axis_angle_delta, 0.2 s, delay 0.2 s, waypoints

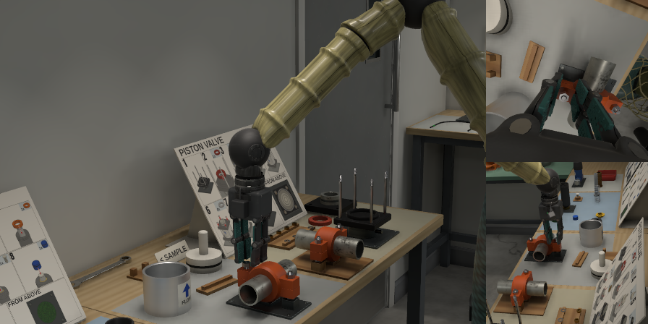R 665 -202 99, 0 0 -100, -97 26 0, 27. Camera 169 1319 683, 31 -92 -23, -95 -31 -2

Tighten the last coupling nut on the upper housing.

position: 1.0 -0.1 -0.1; rotation: 0.00 0.00 1.00 29.7
